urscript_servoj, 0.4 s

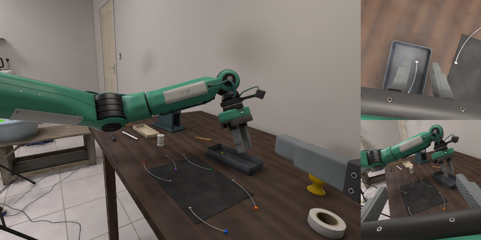R joints 35 25 -10 109 -82 69 -39, 592 -116 1044, 22 97 -7, 98 -21 4, 110. L joints 69 23 -45 58 -107 91 -50, 792 196 877, 12 -42 -90, -96 -29 1, 32. Torso joints 532. Camera 356 -215 1116, 44 86 -27, 89 -45 4
servoj([0.6080, 0.4381, -0.1687, 1.9075, -1.4225, 1.2007, -0.6822]) # right
rq_move(0) # right
servoj([1.2004, 0.4049, -0.7831, 1.0046, -1.8663, 1.5844, -0.8643]) # left
rq_move(182) # left
set_torso([0.532])

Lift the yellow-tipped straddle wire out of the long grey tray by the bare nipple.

servoj([1.1933, 0.3835, -0.7947, 0.9614, -1.8745, 1.5540, -0.8883]) # left
rq_move(219) # left
